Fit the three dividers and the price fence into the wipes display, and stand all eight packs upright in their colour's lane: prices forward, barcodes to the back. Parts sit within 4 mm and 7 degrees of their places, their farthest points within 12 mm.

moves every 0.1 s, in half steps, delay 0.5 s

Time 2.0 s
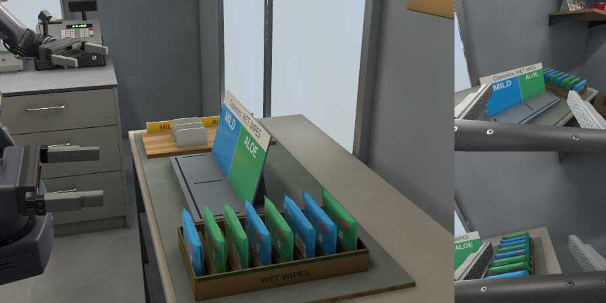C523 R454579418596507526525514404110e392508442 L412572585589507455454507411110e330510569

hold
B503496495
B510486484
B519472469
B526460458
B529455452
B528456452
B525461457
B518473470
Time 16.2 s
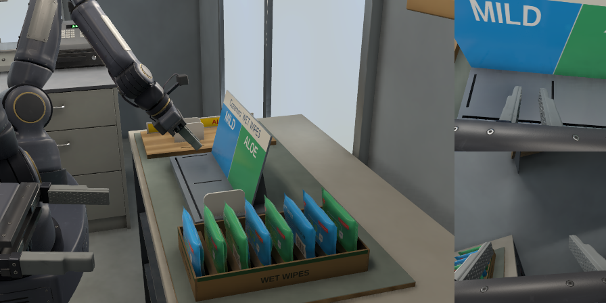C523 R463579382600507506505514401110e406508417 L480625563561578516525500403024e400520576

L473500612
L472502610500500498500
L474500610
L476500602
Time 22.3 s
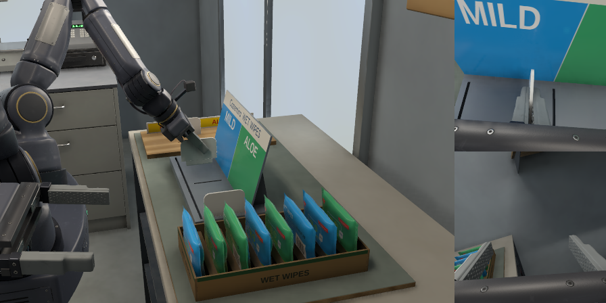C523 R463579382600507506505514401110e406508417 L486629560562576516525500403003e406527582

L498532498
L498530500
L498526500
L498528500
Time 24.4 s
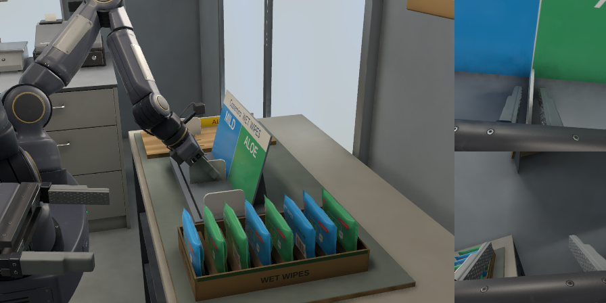C523 R463579382600507506505514401110e406508417 L491640549562577516525500403024e424538584

L467486597500500498500
L474498602
L476502604
L476502608
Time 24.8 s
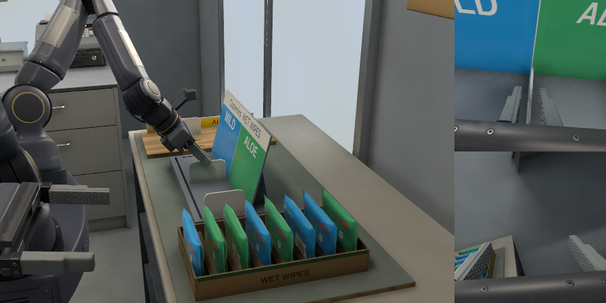C523 R463579382600507506505514401110e406508417 L485629548562577516525500403024e413528580

L476502606
L474502604502500498500
L474502604
L476502604
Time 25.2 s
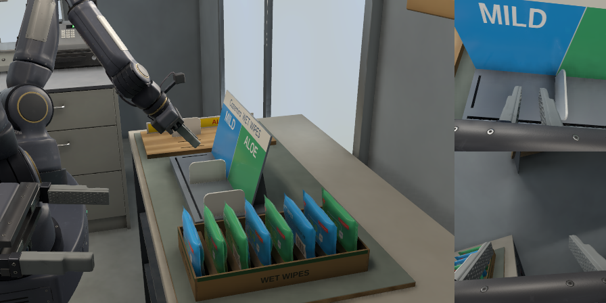C523 R463579382600507506505514401110e406508417 L479625565563576516525500403024e396521578

L476500608
L476502606500500498500
L476502604
L476502604
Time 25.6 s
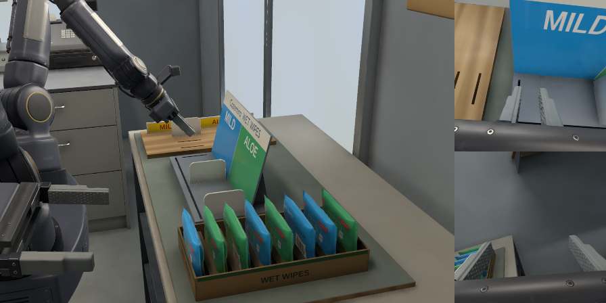C523 R463579382600507506505514401110e406508417 L474625587563576516525500403024e387520579

L478500604502498498500
L479500596
L482500576
L488500551
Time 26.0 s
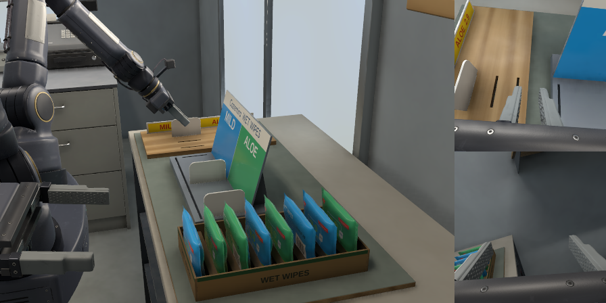C523 R463579382600507506505514401110e406508417 L469626609564575516524500403024e382523583

L492500527
hold
hold
hold
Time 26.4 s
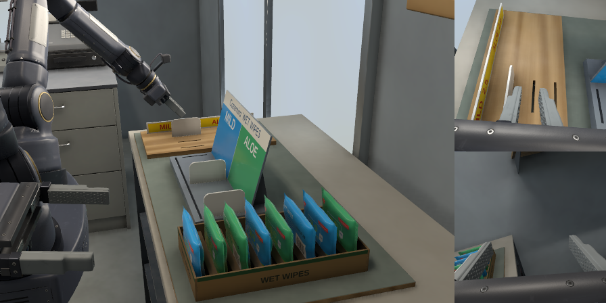C523 R463579382600507506505514401110e406508417 L464626630565575517525500403024e380528588

L510516501
L520536502
L529554506
L531556508
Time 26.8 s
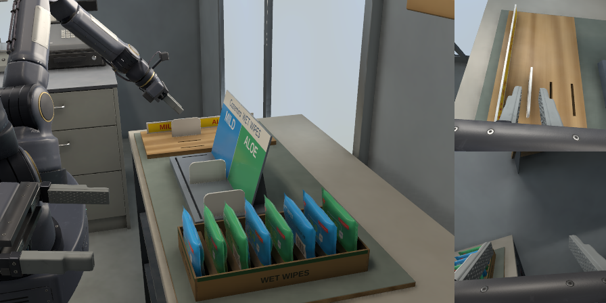C523 R463579382600507506505514401110e406508417 L462626637565574517525500403024e381530590

L531550506
L522538504
L512520501
hold
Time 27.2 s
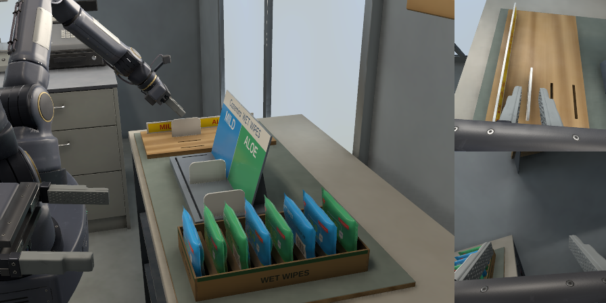C523 R463579382600507506505514401110e406508417 L465630638565574517525500403024e382532593

hold
L498496500500500500476
hold
L500498500
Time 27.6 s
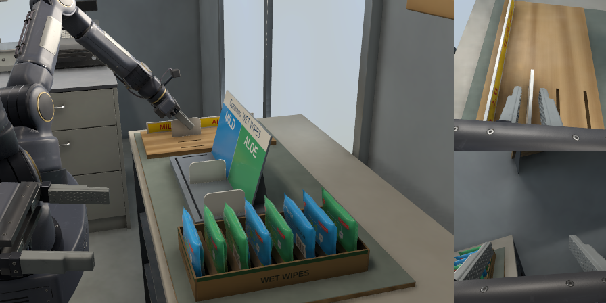C523 R463579382600507506505514401110e406508417 L471641639565574517525500403024e386541600

hold
hold
hold
hold
